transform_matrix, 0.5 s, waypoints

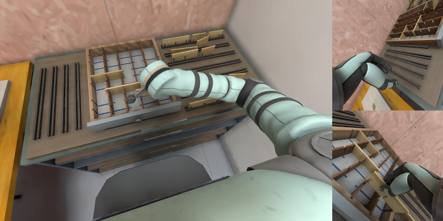R 442 -54 136, 5 -1 -100, 100 5 5, 1, tips 13 31 104, 16 44 105, 4 44 105. L 403 390 227, 0 -1 -100, -90 43 0, 25, tips 13 -20 104, 18 -58 105, 3 -58 105. Base. Camera 123 -18 588, 42 -15 -89, -27 -96 4
right matrix: -0.054 0.997 0.051 0.442 0.998 0.054 -0.011 -0.054 -0.014 0.051 -0.999 0.136; gripper: 0.001; thumb: 0.013 0.031 0.104; index: 0.016 0.044 0.105; middle: 0.004 0.044 0.105
left matrix: -0.427 -0.904 0.001 0.403 -0.904 0.427 -0.006 0.390 0.004 -0.004 -1.000 0.227; gripper: 0.025; thumb: 0.013 -0.020 0.104; index: 0.018 -0.058 0.105; middle: 0.003 -0.058 0.105
base: 0.000 0.000 0.000

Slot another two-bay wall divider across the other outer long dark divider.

right matrix: -0.096 0.995 -0.015 0.442 0.995 0.096 -0.037 -0.053 -0.036 -0.019 -0.999 0.124; gripper: 0.000; thumb: 0.015 0.048 0.098; index: 0.016 0.034 0.100; middle: 0.004 0.037 0.102
left matrix: -0.427 -0.904 0.002 0.403 -0.904 0.427 -0.005 0.390 0.004 -0.003 -1.000 0.227; gripper: 0.026
